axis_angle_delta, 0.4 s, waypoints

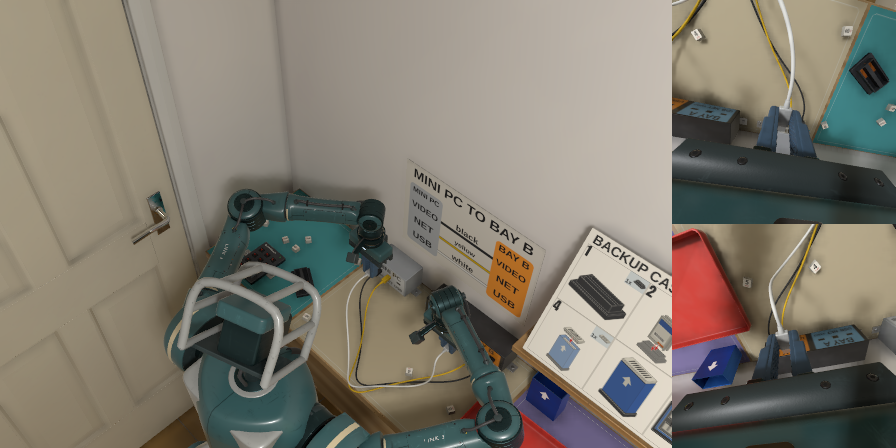R 475 -163 980, 16 -1 -99, 5 100 -1, 15. L 506 121 996, -1 0 -100, 5 100 0, 15. Base. Camera -373 -673 2500, 46 48 -75, 70 -71 -3

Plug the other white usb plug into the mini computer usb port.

right position: 6.4 0.9 -9.8; rotation: 0.39 -0.74 0.55 0.2; gripper: 0.0
left position: 5.5 -0.8 -10.4; rotation: -0.04 -0.88 0.48 0.5; gripper: 0.0
base: 0.0 0.0 0.0
